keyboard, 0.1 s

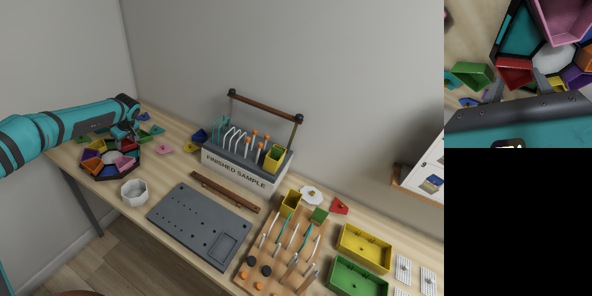R -378 718 780, -26 95 17, -55 0 -83, 58. Base. Camera 764, 5 68 73, 100 -7 0

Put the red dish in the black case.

> z12
